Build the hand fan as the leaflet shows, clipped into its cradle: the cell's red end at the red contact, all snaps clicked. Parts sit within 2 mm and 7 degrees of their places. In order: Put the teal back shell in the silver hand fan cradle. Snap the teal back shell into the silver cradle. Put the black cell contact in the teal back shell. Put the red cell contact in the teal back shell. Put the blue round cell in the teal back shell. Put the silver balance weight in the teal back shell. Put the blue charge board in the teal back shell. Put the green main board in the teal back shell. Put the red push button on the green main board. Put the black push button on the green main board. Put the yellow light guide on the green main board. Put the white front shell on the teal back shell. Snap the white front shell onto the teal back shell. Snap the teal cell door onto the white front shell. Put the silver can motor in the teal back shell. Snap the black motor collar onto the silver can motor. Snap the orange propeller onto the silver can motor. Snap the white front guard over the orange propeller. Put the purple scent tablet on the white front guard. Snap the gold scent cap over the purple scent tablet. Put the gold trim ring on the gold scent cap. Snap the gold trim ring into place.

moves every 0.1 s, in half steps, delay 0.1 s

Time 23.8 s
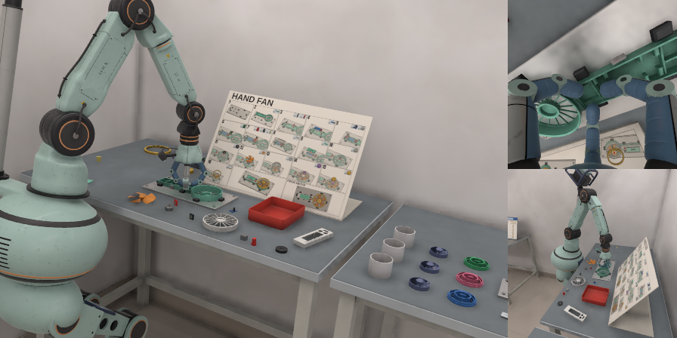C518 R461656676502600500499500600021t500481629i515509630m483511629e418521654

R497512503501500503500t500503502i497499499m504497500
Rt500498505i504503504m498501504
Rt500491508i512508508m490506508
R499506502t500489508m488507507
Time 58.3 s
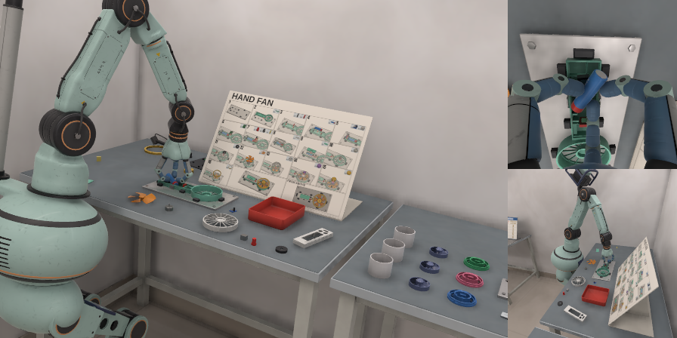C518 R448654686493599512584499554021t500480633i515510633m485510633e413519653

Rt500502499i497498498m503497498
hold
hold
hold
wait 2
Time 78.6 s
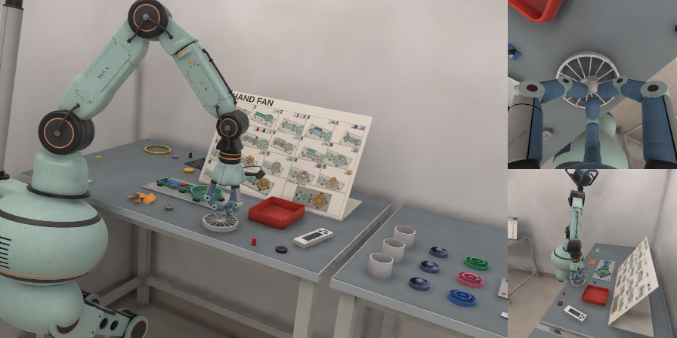C518 R493649616500600500466500406012t500485632i513508633m490506630e434523631

R476498536502464501500
R476498538500462500500
R476496538500462500500
R473498539502462501500
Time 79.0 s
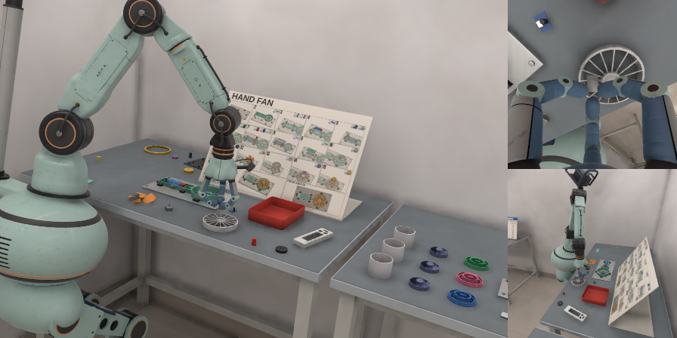C518 R488648624499600500493500400012t500485632i513508633m490506630e430521634

R474498537502464501500
R476498538502464501500i497496498
R473498539501462503500
R473498539500462500500
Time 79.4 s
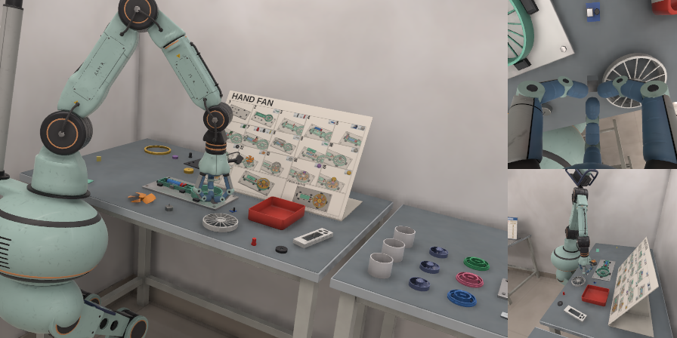C518 R482648632499600500521500402012t500485632i513508633m490506630e425519637

R476500538500464500500
R476500538502464501500
R476500538502462501500
R473500539502462501500
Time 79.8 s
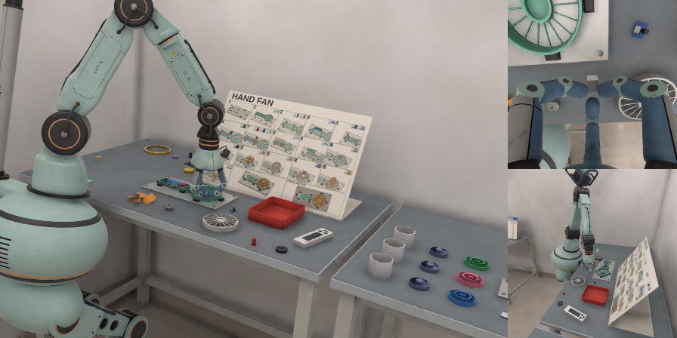C518 R477647641499600500547501412012t500485632i513508633m490506630e421518640

R473498539502462501500
R476498538502464501500
R474500537502464501500
R473500539502462501500t500502499i496497496
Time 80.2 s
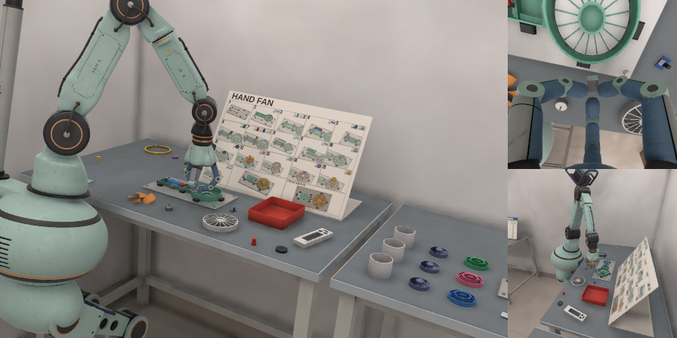C518 R471647649499600500570501429012t500485632i513508633m490506630e418517642

R476500538502462501500
R476500538502462501500
R476500538502464501500
R473500539502462501500i498496499
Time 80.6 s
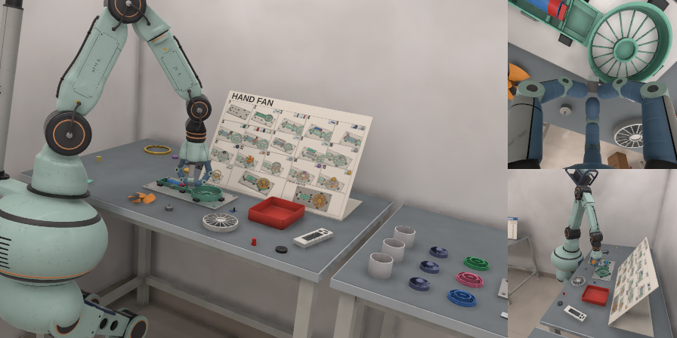C518 R466647657498600501587502451011t500485633i512508632m490506630e414516644

R474500537502464501500
R476500538502464501500
R476502536502464501500
R476502536502462501500
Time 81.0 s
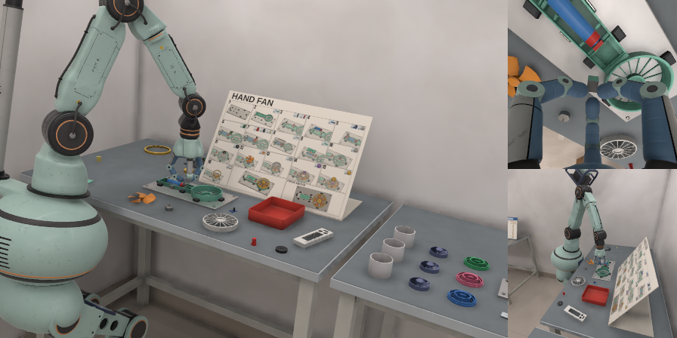C518 R460647666498600501597502478011t500485633i512508632m490506630e412516646

R476502538502462501500
R476502538502462501500
R476502536502462501500
R476502536503462499500
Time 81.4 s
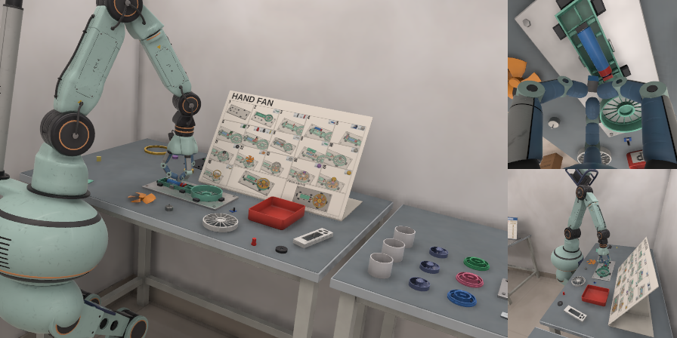C518 R455648674497600501600502506011t500485633i512508633m490506630e410516648

R477502534503464499500
R477502534502464501500
R478504532502464501500
R478506532502462501500
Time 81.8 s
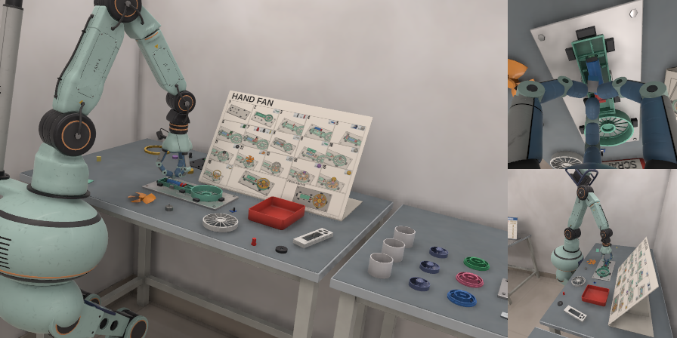C518 R450648681498600501594502533011t500485633i512508633m490506630e409516650

R482504527502466501500
R486504522502472501500
R488508517502480501500
R491510514500488500500
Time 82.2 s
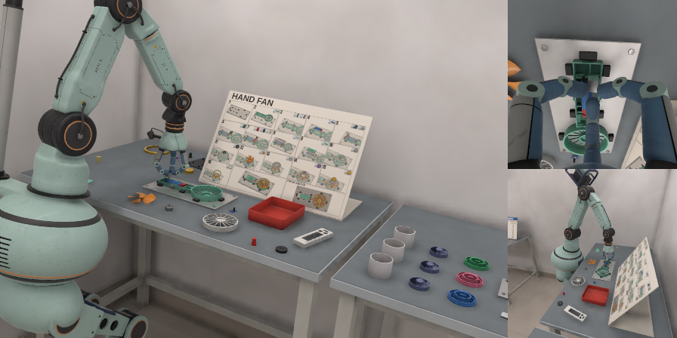C518 R446649687497600501583502556011t500485633i512508633m490506630e409517652

R495506509
hold
hold
R500502500
R502506501
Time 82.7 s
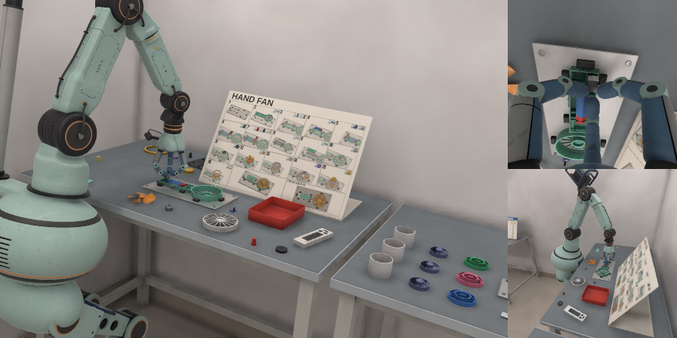C518 R445651689497600501580502560011t500485633i512508633m490506630e409517654

R502510501
R500508500
R498508499
R500508500i499496498
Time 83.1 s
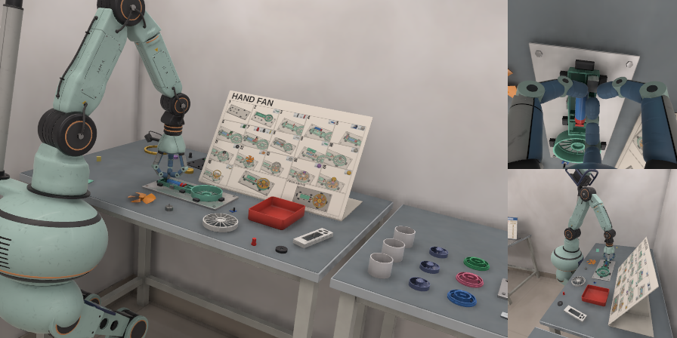C518 R445652689497600501580502560011t500485633i512508633m490506630e410518655

R500508500
R500506500
R500504500
hold
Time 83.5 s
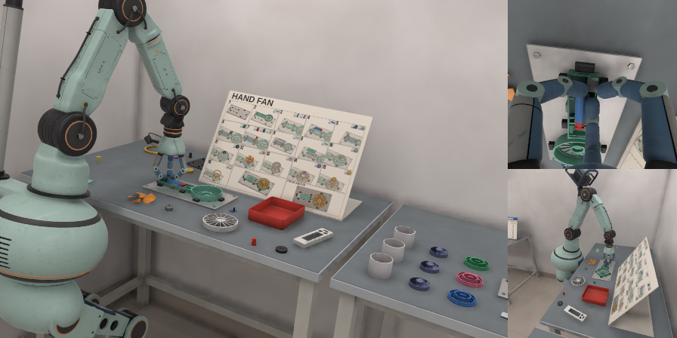C518 R445654689497600501580502560011t500485633i512508633m490506630e411519656

hold
Ri499497499
Rt500501499i500499499
Rt500499500i501501500m499501500
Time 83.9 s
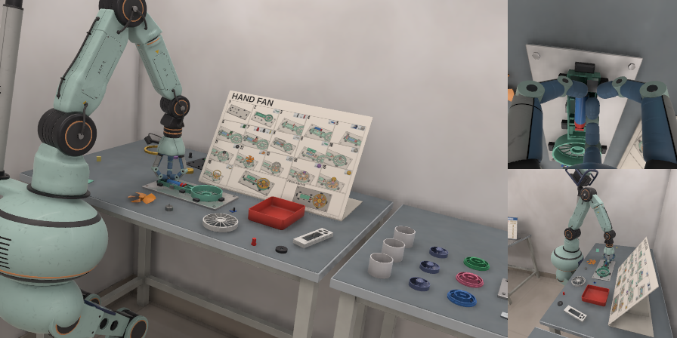C518 R445654689497600501580502560011t500485633i512508633m490506630e411519656

Rt500497500i503502500m497502500
hold
Ri502501500m497502501
Rm497501502
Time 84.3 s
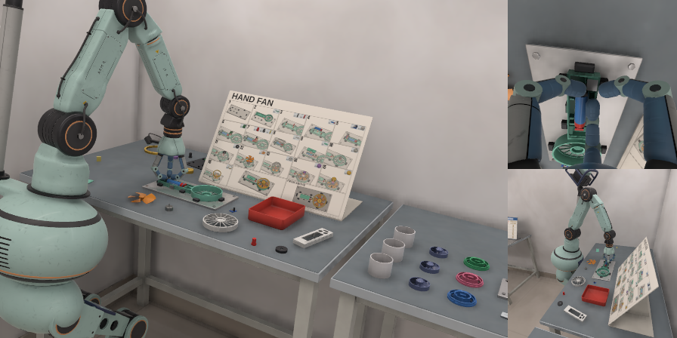C518 R445654689497600501580502560017t500482633i515509633m488508630e411519656

R500498500
R500494500
R500488500m499501501
R500482500
R500476500
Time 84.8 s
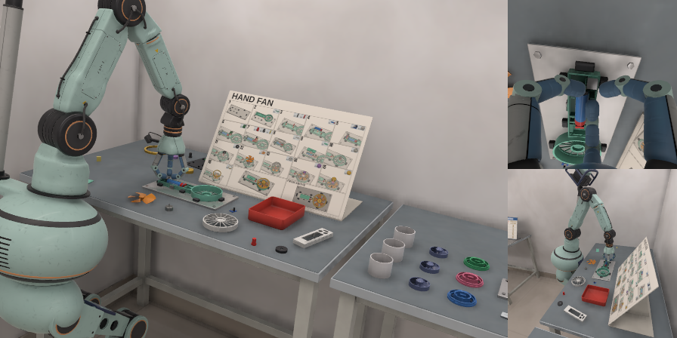C518 R445653689497600501580502560019t500482633i515509633m485508632e410518655

R500474500m499500500
R500484500
hold
hold
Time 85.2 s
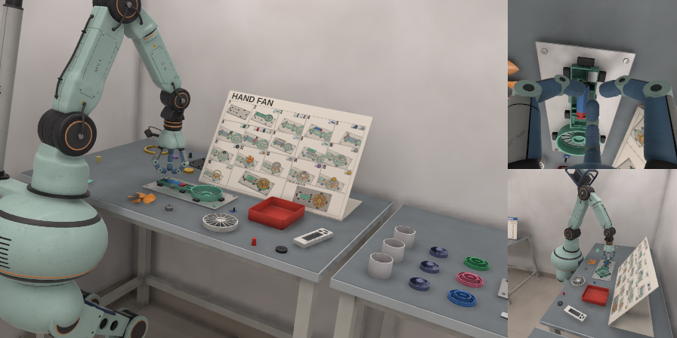C518 R445648689497600501580501560020t500482633i515509633m485509632e408516652

R509494493498506499500
R521488482498512499500t500501500i500499500
R535486472500520500500t500506497i494496496m507496496
R545490463500528500500t500503500i498498500m503499500
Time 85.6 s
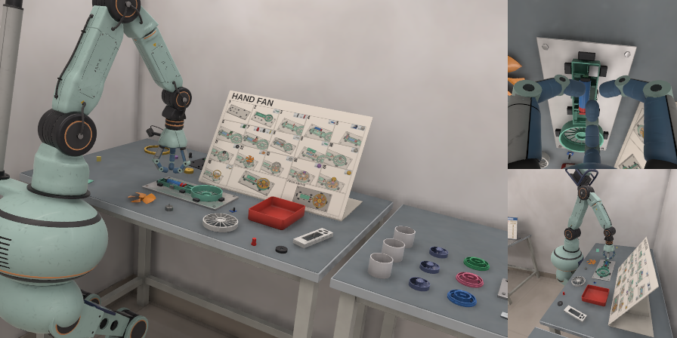C518 R447647688497600501582502557020t500482633i515509633m484509632e408516651

R552494455498532499500t500507496i491495494m509495494
R559498449498534499500t500499501i501501502m499501502
R564498447498534499500t500499501
R563500448497534497500
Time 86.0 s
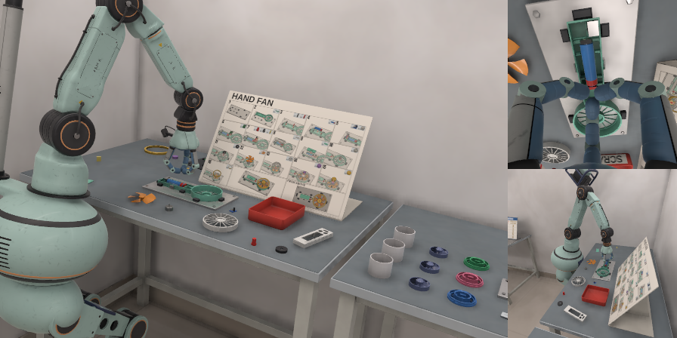C518 R458645678497600501593502536006t500488630i509505629m491505629e411516649

R564502447497534497500
R566502447498534499500
R564502447498534499500
R564504447499534497500
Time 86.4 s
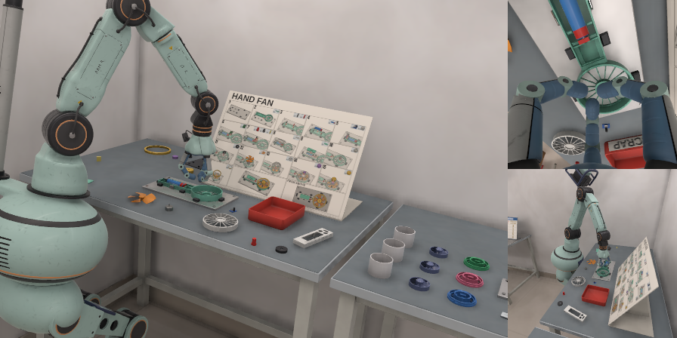C518 R472645667498600501599502512013t500485632i513508632m487507632e417518647

R563506448499534497500
R563508448499534497500
R564510447498534499500
R561510450498534499500
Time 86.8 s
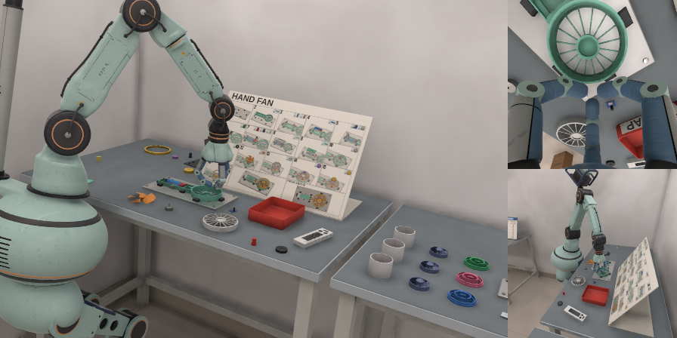C518 R485647655499600501599501486013t500485632i513508632m487508632e426521645

R552510457497530497500
R541512464497526497500
R531514473499520497500
R521514484501512498500
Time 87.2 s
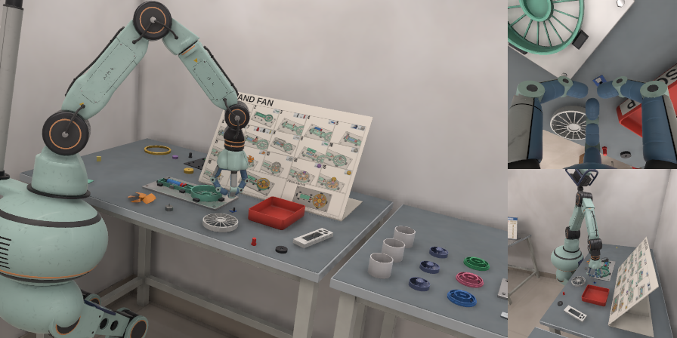C518 R497649646500600499593500464013t500485632i513508632m487508632e434526642

R509510493
R503504497
hold
hold
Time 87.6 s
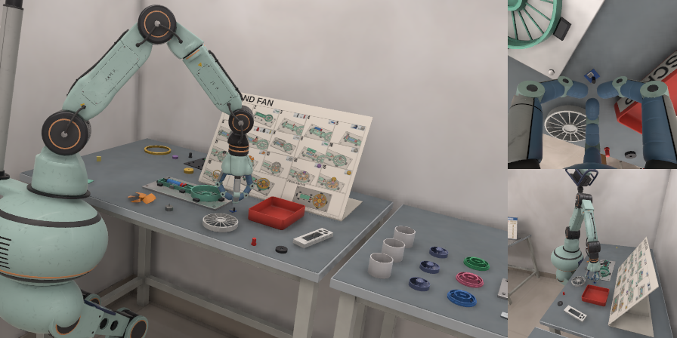C518 R500651643500600500591500459013t500485632i513508632m487508632e437527641

R502510501500502500500
R502520501
R502522501500502500500
R502520501
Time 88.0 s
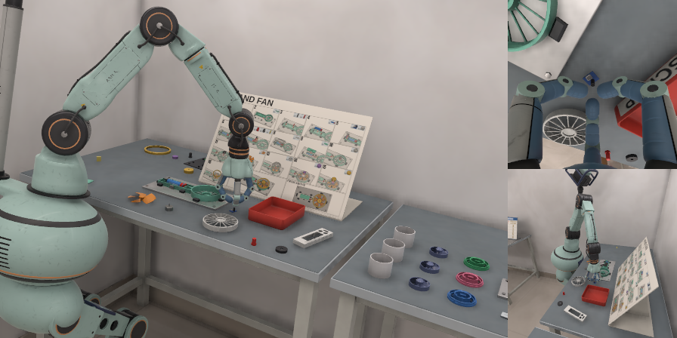C518 R500654643500600500591500458013t500485632i513508632m487508632e438528642

R502516501
R500512500
R500508500
R500506500
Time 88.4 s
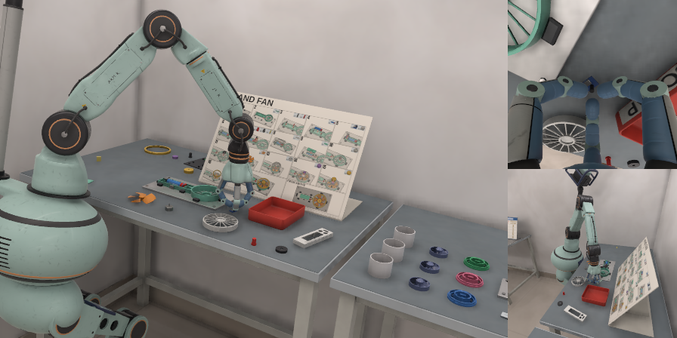C518 R500657643500600500590500457013t500485632i513508632m487508632e440530642

hold
hold
Rt500505500i496497500m504498500
hold
Rt500505500i496497500m504497500
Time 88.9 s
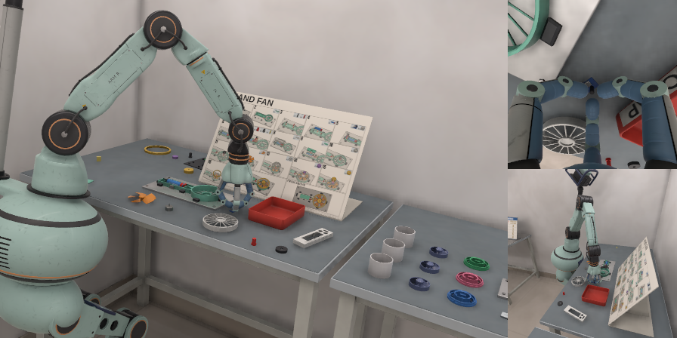C518 R500658643500600500590500457012t500486633i512508633m488507632e441531642

Rt500505500i496497500m504497500
Rt500505500i496498500m504497500
Rt500505500i496498500m504498500
Rt500501499i499499499m501500499
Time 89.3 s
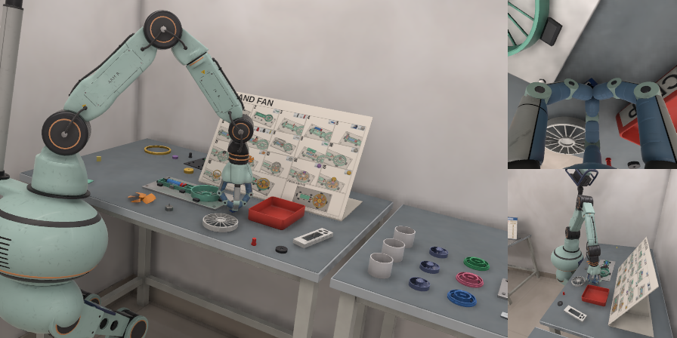C518 R500658643500600500590500457001t500492633i508504633m492504633e441531642

Rt500501498i497498497m503499497
Rm503498497
hold
Rm502499498
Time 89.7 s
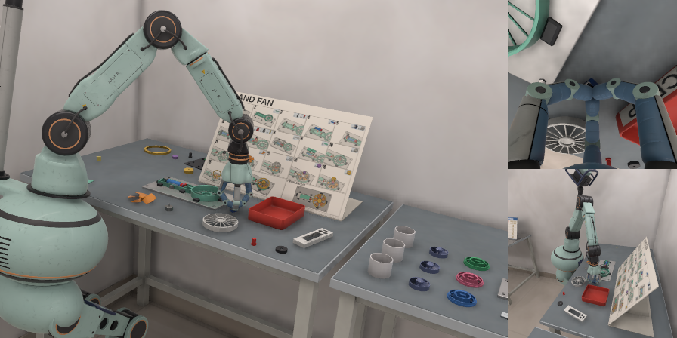C518 R500657643500600500590500457000t500493632i507504633m492504633e441531642

R500498500
R500494500
R500488500
R500484500i498499499
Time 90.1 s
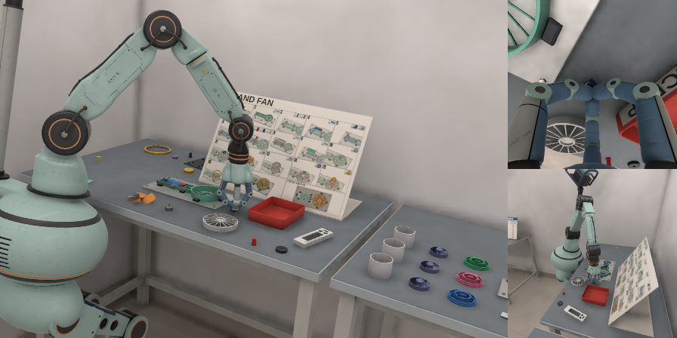C518 R500657643500600500590500457000t500492632i507504633m492504632e441530642

R500482500
R500482500
R500486500
R500490500
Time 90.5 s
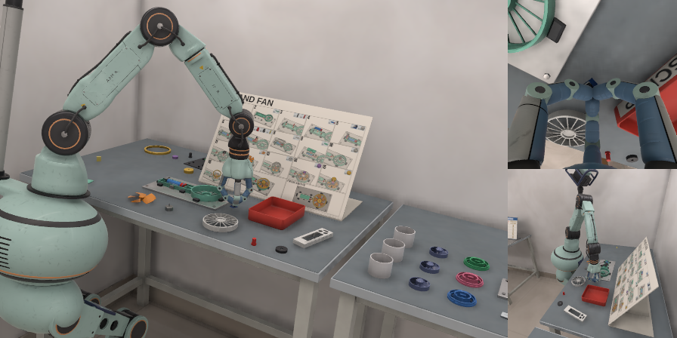C518 R500653643500600500590500457000t500492632i507504633m492504632e439529642

hold
hold
hold
R486492510498498499500
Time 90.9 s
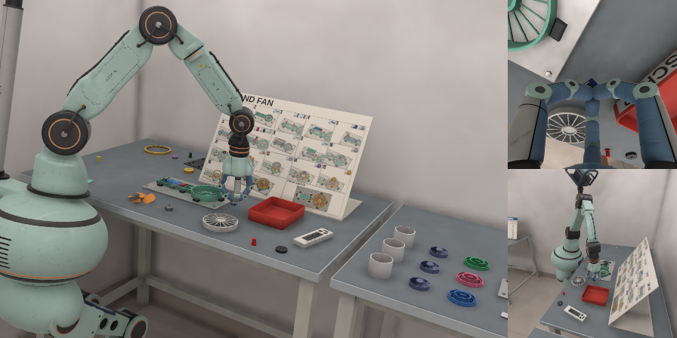C518 R500652643500600500590500457000t500492632i507504633m492504632e438528642

R468482523498496499500
R446480538499492497500
R431484550499490496500
R420488556499490496500
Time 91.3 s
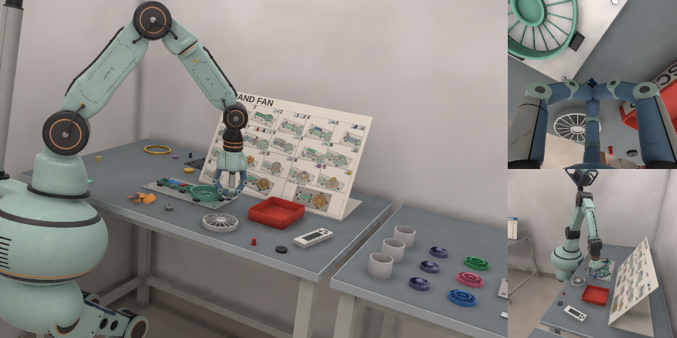C518 R494649648501600499592498460000t500492632i507504633m492504632e432524643

R414490560499490496500
R412490562499488496500
R412492560499488496500
R412496562499490496500
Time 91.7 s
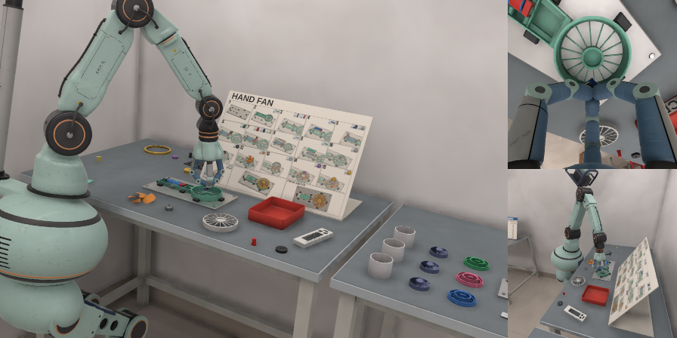C518 R476647661506600498595494468000t500492632i507504633m492504632e418518646

R414498562497490497500i497500498
R414500562497488497500
R414502562499488496500
R420506556499490496500
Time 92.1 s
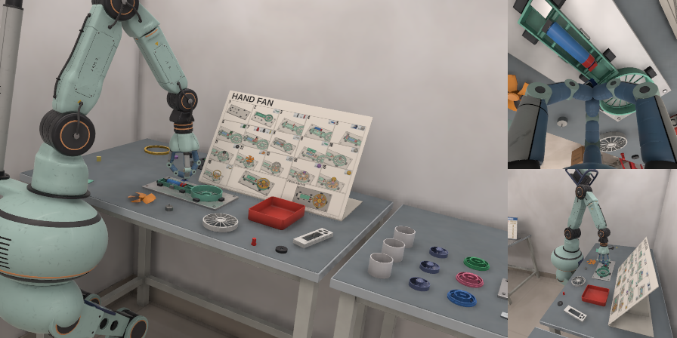C518 R457646674510599497597489476000t500493632i507504633m492504632e406514647

R431508550499490497500i498499499
R448512537500492500500
R468514523500496500500
R486510510i498498498
